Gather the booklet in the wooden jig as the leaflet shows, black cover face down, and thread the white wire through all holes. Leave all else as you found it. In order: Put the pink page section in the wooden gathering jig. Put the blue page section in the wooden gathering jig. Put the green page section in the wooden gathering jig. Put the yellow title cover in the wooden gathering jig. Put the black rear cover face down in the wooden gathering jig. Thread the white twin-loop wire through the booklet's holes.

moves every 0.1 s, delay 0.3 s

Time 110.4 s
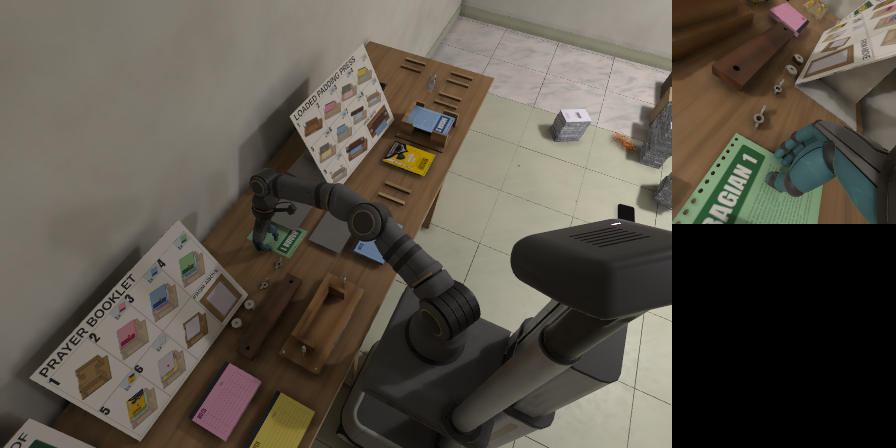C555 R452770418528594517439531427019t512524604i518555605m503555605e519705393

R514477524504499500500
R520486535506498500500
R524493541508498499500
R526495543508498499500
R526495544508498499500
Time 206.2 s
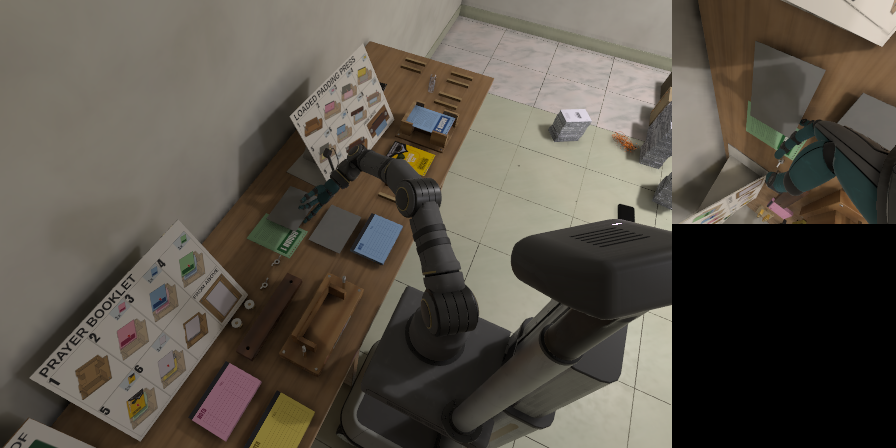C555 R476751440421484440488599490056t513524604i518555605m513628586e547698404

R495501490m487503495
R504503508m489497503
R511503521m490494507
R512502521m494494507
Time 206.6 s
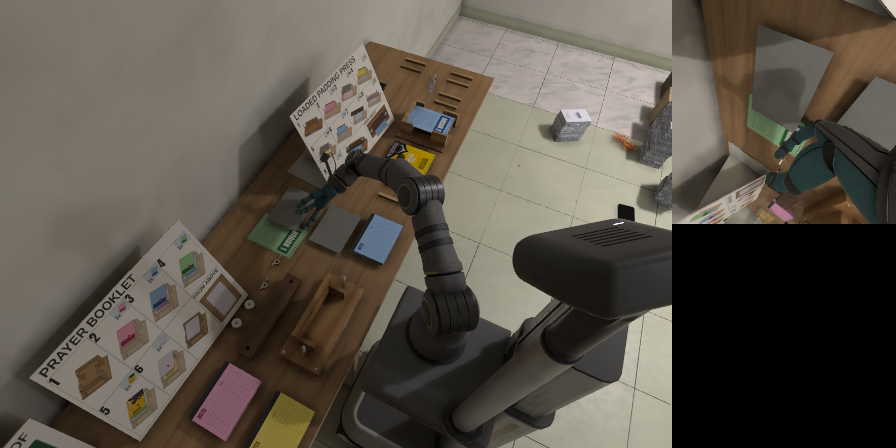C555 R473751435421485440487599492057t513524604i518555605m503630583e547693402

R507501512m506497505
Rm509502499
Rm508504496
Rm505504495
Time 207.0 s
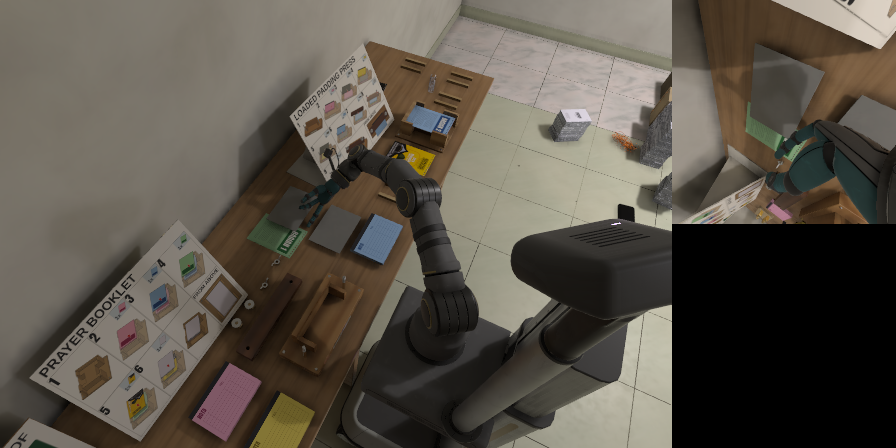C555 R476751440422484440487599490054t513524604i518555605m494624590e547698404

hold
Rm503505494
R501500501m503506492
R503500506m504507491
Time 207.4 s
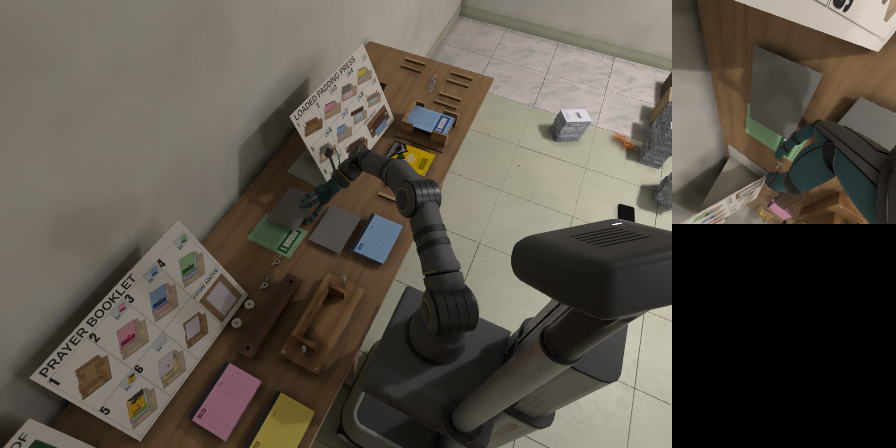C555 R476752441421483440487599490055t513523604i518555605m503627588e547699405

R504501507
R493501489m502504495
R483501469m500503497
R482501467m497501499
R492501485m493500501
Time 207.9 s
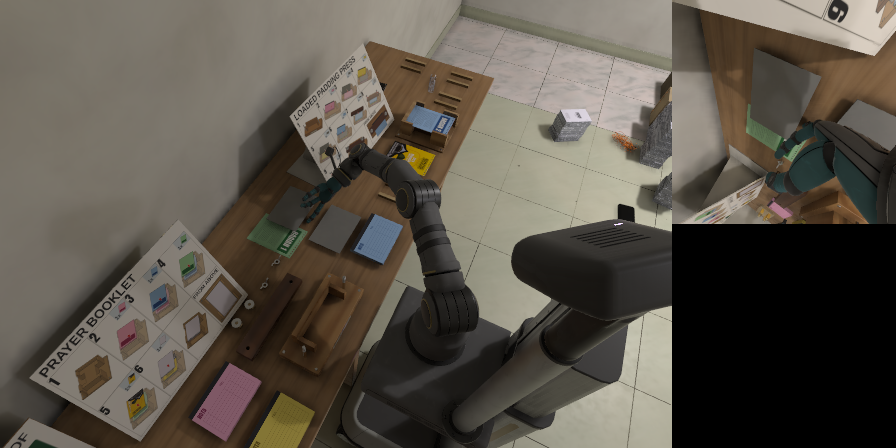C555 R477751441421483440487599489056t513523604i518555605m505628586e548700405

R506502513m489498503
R516501533m485497503
R517501532m486498500
R508501513499500501500m498501498
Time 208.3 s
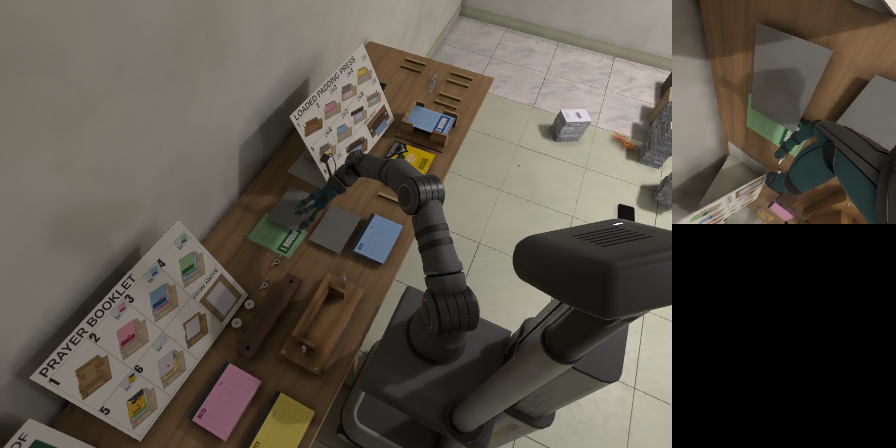C555 R473751434421485441488599491056t513523604i518555605m509629585e547693402

R490501482m507503497
R480500462m511503498
R482500466m515504495
R493500486m515505493
